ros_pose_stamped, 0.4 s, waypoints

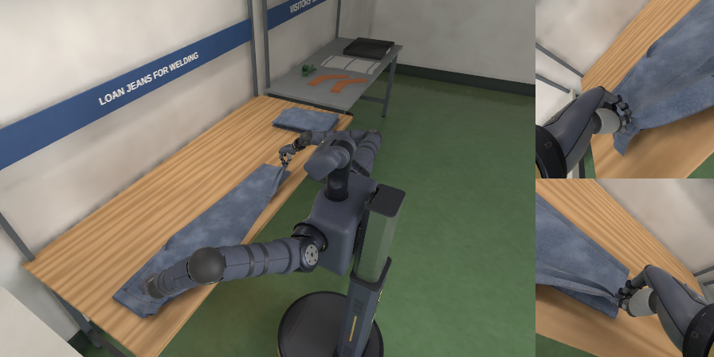R 511 -442 82, 7 0 -100, 100 0 7, 0, tips 16 38 125, 25 49 125, 6 48 125, -10 43 56, -22 41 51. L 521 471 78, 8 -2 -100, -96 26 -9, 0, tips 17 -48 124, 23 -61 125, 4 -33 117, -10 -43 56, -22 -42 51. Base. Camera -240 824 1184, 44 -64 -63, -84 -54 -4
right_pose: {position: {x: 0.5112, y: -0.4417, z: 0.0822}, orientation: {x: 0.706, y: 0.708, z: 0.024, w: 0.024}}
right_gripper: {position: 0.0000}
right_thumb: {thumb_x: 0.0163, thumb_y: 0.0382, thumb_z: 0.1251}
right_index: {index_x: 0.0250, index_y: 0.0487, index_z: 0.1253}
right_middle: {middle_x: 0.0057, middle_y: 0.0476, middle_z: 0.1249}
right_ring: {ring_x: -0.0100, ring_y: 0.0432, ring_z: 0.0557}
right_little: {little_x: -0.0217, little_y: 0.0415, little_z: 0.0506}
left_pose: {position: {x: 0.5215, y: 0.4714, z: 0.0782}, orientation: {x: -0.609, y: 0.792, z: -0.033, w: 0.028}}
left_gripper: {position: 0.0000}
left_thumb: {thumb_x: 0.0169, thumb_y: -0.0484, thumb_z: 0.1236}
left_index: {index_x: 0.0233, index_y: -0.0607, index_z: 0.1247}
left_middle: {middle_x: 0.0044, middle_y: -0.0331, middle_z: 0.1169}
left_ring: {ring_x: -0.0104, ring_y: -0.0434, ring_z: 0.0557}
left_little: {little_x: -0.0218, little_y: -0.0416, little_z: 0.0511}
base: {forward: 0.0000, left: 0.0000, turn_left: 0.000}

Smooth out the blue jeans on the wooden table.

right_pose: {position: {x: 0.5224, y: -0.4422, z: 0.0988}, orientation: {x: 0.706, y: 0.708, z: 0.024, w: 0.024}}
right_thumb: {thumb_x: 0.0205, thumb_y: 0.0765, thumb_z: 0.1037}
right_index: {index_x: 0.0170, index_y: 0.0301, index_z: 0.1155}
right_middle: {middle_x: 0.0045, middle_y: 0.0319, middle_z: 0.1139}
right_ring: {ring_x: -0.0101, ring_y: 0.0435, ring_z: 0.0555}
right_little: {little_x: -0.0210, little_y: 0.0406, little_z: 0.0514}
left_pose: {position: {x: 0.5331, y: 0.4727, z: 0.0964}, orientation: {x: -0.618, y: 0.785, z: -0.033, w: 0.028}}
left_thumb: {thumb_x: 0.0200, thumb_y: -0.0801, thumb_z: 0.1053}
left_index: {index_x: 0.0207, index_y: -0.0435, index_z: 0.1182}
left_middle: {middle_x: 0.0035, middle_y: -0.0311, middle_z: 0.1160}
left_ring: {ring_x: -0.0106, ring_y: -0.0431, ring_z: 0.0556}
left_little: {little_x: -0.0211, little_y: -0.0408, little_z: 0.0518}
base: {forward: -0.0002, left: 0.0000, turn_left: 0.000}
